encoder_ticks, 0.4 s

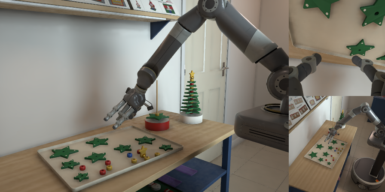R joints -23 38 1 102 -19 12 -73, 702 270 127, 49 17 -86, -33 94 0, 70, tips 0 -48 176, 30 124 158, 0 45 178, -30 124 157. Torso joints 730. Base. Camera -318 916 482, 78 -59 -20, -60 -80 -1
1783,2478,2055,3204,1828,2181,1214,70,0,-48,176,30,124,158,0,45,178,-30,124,157,730,0,0,2048

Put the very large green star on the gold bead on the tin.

1681,2541,2030,3095,1842,2219,1213,71,0,-48,176,30,125,157,0,46,178,-30,124,157,729,0,0,2048
